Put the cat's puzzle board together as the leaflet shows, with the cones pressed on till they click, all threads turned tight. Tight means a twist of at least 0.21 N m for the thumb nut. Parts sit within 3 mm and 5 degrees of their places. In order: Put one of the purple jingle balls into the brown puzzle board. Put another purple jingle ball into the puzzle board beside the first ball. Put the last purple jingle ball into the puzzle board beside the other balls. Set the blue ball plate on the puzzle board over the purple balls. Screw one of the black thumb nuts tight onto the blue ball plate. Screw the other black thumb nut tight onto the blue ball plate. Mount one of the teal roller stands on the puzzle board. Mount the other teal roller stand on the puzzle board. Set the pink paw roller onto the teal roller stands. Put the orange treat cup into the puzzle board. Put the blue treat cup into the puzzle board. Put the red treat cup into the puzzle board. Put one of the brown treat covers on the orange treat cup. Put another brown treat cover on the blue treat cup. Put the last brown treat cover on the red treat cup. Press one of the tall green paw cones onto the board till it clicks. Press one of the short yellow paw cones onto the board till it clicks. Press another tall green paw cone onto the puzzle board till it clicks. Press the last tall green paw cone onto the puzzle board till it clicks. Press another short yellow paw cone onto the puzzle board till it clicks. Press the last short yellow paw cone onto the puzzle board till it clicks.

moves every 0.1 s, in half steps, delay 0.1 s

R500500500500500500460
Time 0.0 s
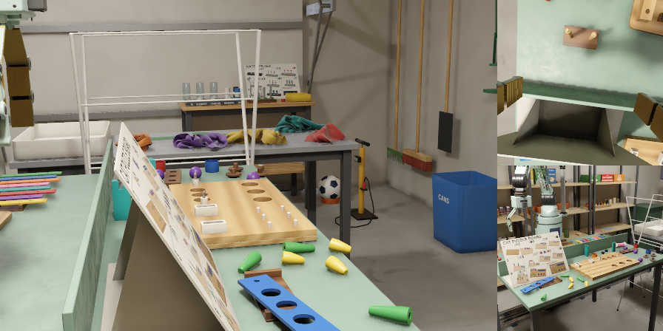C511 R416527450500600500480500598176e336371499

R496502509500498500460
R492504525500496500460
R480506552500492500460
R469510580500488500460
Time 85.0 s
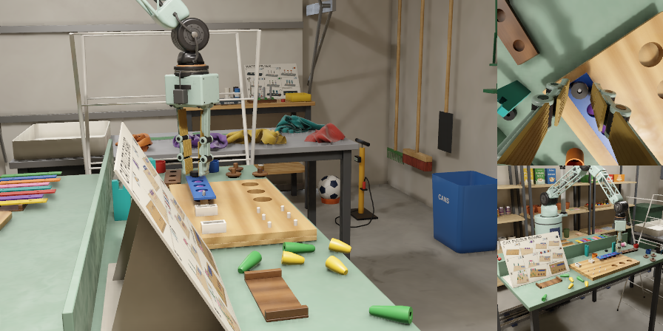C511 R461576629500600500586500449039e378412601

R497470492500496500510
R488472467500470500500
R475488440499444502500
R463498428501428503500
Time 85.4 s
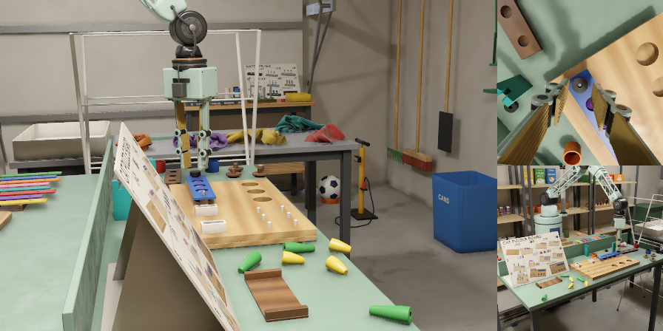C511 R459571626500600500590500457046e376408599

R450498433501424503500
R440498451500424500500
R433498468497424501500
R423498481497422501500
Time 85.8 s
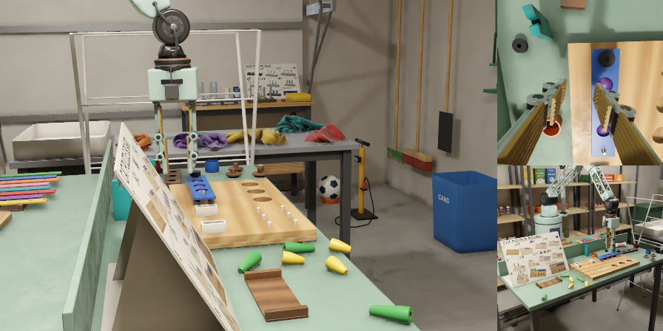C511 R449571613501600501599499510049e372399591

R419500492497422503500
R420498504497424503500
R428498517498424504500
R434500538498424504500
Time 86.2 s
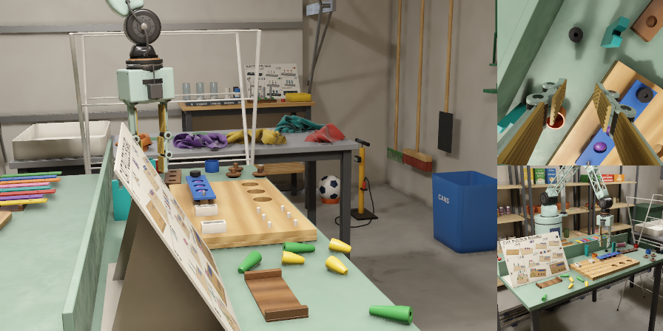C511 R433571612501600500578499562049e365391591

R438500554498424504500
R449502565498426504500
R462508564499434502500
R478522543501458503500
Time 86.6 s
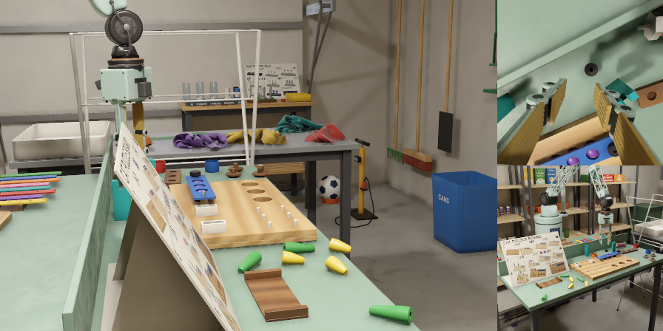C511 R420571622501600500533500595049e360387599

R490530520
R498522504
hold
hold
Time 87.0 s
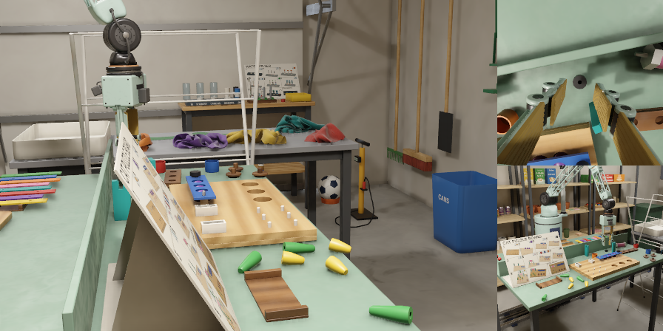C511 R417576628500600500514500599049e361390604

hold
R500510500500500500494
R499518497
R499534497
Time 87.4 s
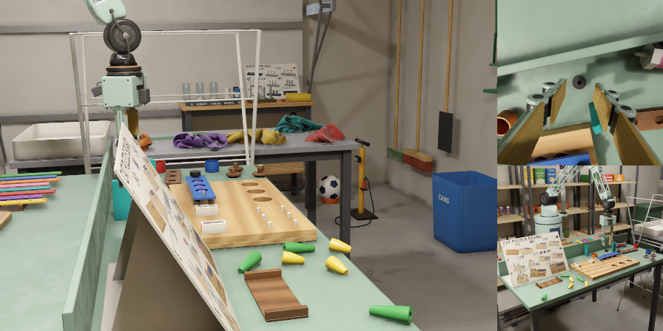C511 R417576628500600500515500599049e361391604

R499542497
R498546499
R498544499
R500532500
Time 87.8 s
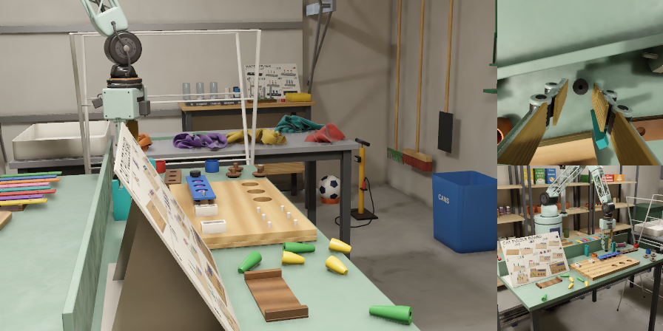C511 R417584628499600500515500599043e365396606

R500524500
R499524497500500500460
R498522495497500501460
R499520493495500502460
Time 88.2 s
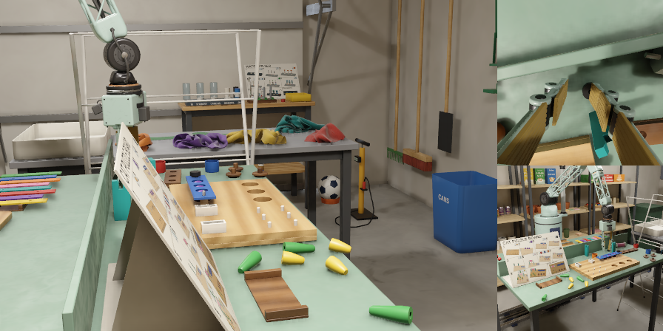C511 R417587629501600502514498599043e367398606

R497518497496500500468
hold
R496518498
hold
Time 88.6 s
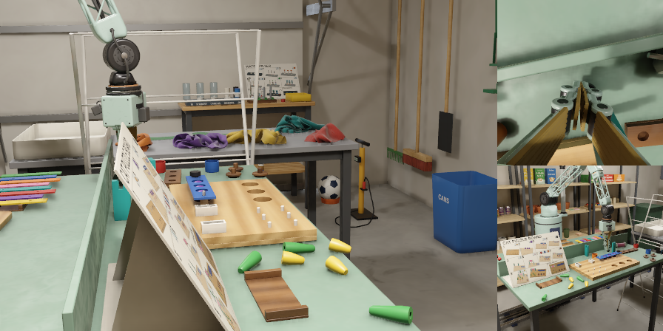C511 R417587628501600501514499599000e367398606

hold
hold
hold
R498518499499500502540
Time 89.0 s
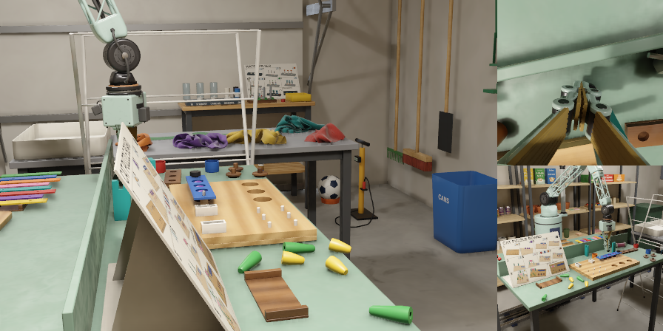C511 R417587628500600501514499599000e367398606

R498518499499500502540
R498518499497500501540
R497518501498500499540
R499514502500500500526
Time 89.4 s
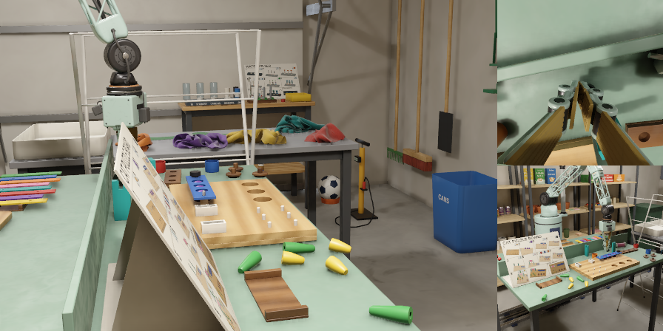C511 R417588627500600501514499599014e367399606

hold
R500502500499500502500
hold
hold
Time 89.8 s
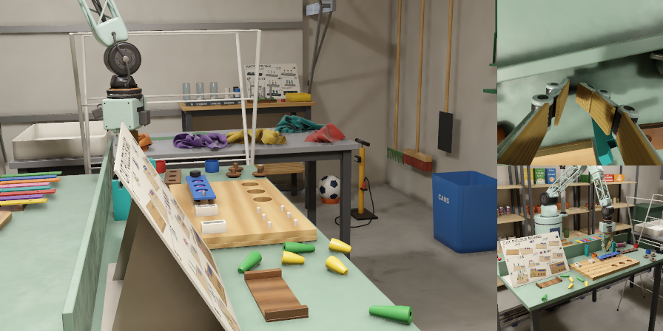C511 R417590628500600500514500599039e368400606

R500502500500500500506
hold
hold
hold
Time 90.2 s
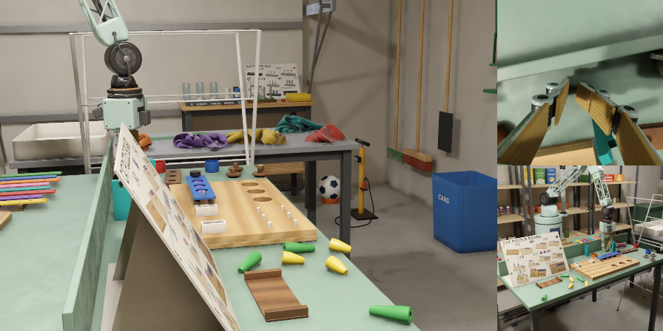C511 R417590628499600500514500599040e368400606

R499490502
R499474502500500500510
R500454500
R501442498500496500500
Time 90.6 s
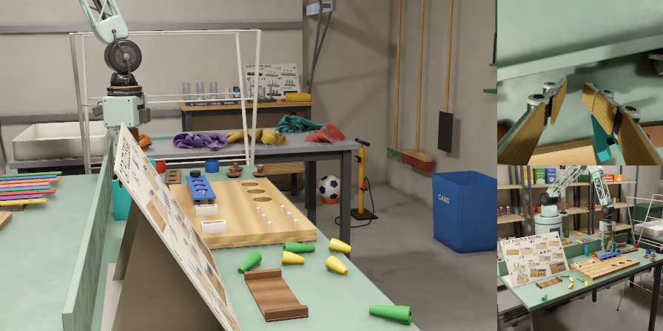C511 R417587628500600500514500599055e366398606

R499436497500480500500
R498442499500466500500
R500474500499474502492
R500510500
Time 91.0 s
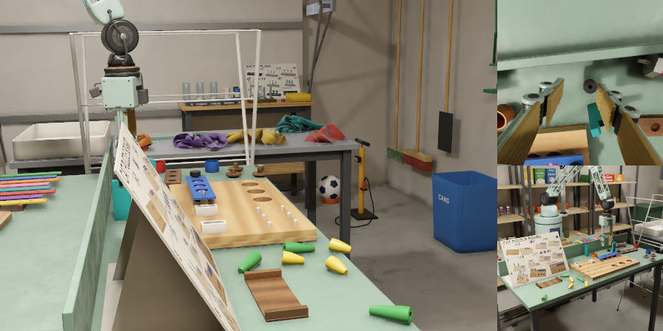C511 R417575627501600501501499600058e360389603

R502520501
hold
hold
hold
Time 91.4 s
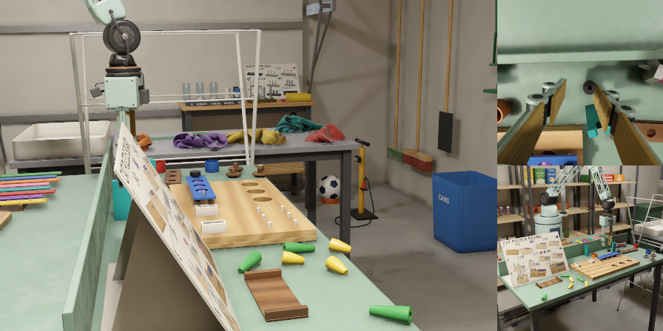C511 R417576628499600500497500600050e361390604

hold
hold
R502498505500490500500
R503494508500478500500
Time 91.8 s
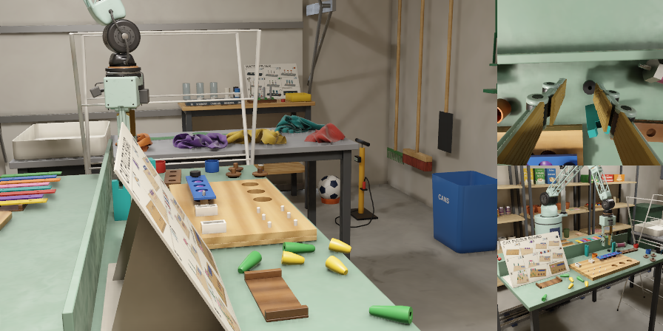C511 R417576628500600500497500600050e361390604

R503486514500462500500
R503482519501448498500
R504486521501442498500
R503496519498446499500
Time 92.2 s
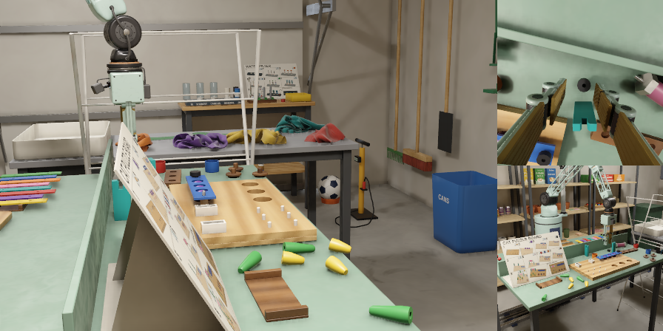C511 R418573631500600500466500594050e359389605

R504512512500466500500
R501522507500488500500
R502518501
R499508502
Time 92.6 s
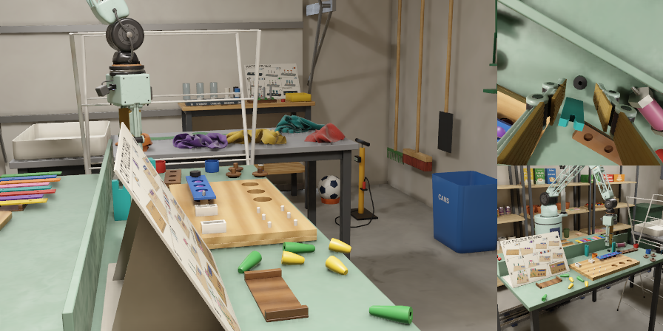C511 R418576633500600500447500585050e360391607

hold
hold
R500508500500500500494
R501516498
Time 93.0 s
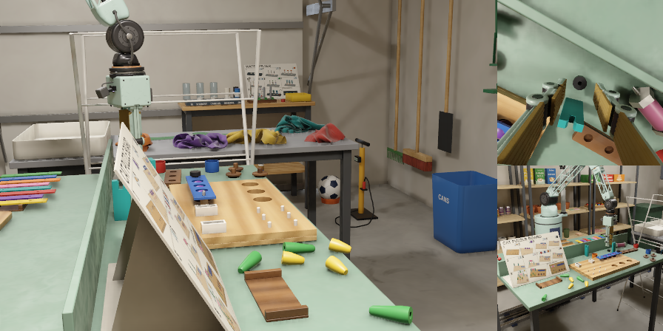C511 R418576633500600500448500585050e360392607

R501532498
R501542498
R500546500
R502542501
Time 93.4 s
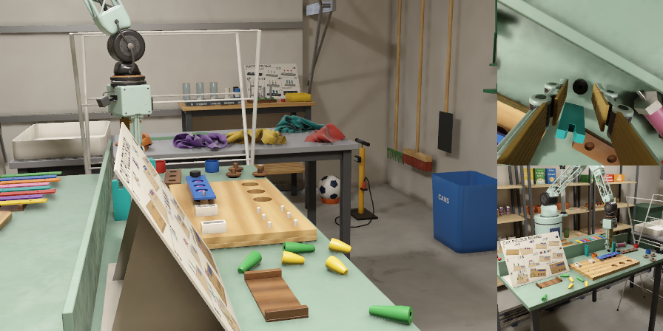C511 R418583633500600500448500585044e364396608

R500532500
R500524500
R500510500
hold
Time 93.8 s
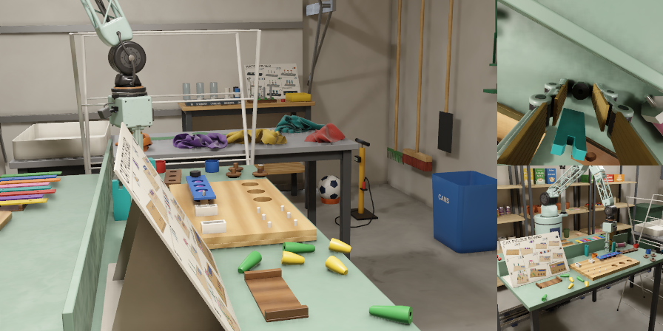C511 R418589633500600500448500585044e367401610

hold
R498500499502500501460
R500500500502500501460
R500500500500500500460
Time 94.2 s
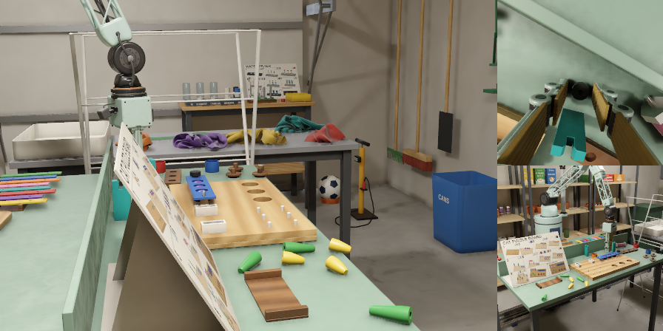C511 R418589633500600500448500585044e367401610

R500500500500500500460
R500500500500500500469
hold
hold
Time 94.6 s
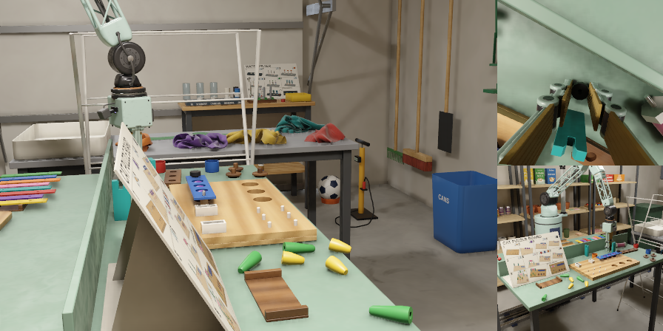C511 R418589633500600500448500585028e367401609

hold
R500486500
R500472494500496500500
R507466462500478500500
R519472430500458500500
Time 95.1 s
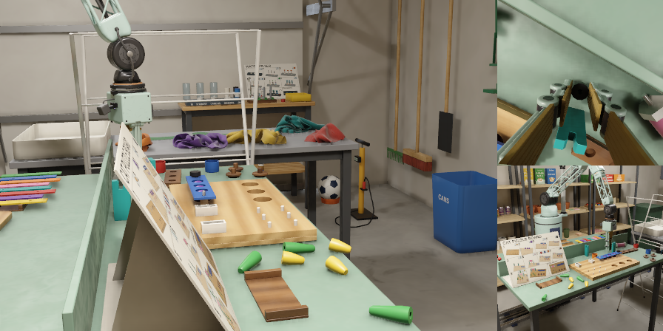C511 R419586632500600500445500584028e366399609

R533476410499446502500
R548476407499440502500
R564478414497438501500
R574480422498440499500
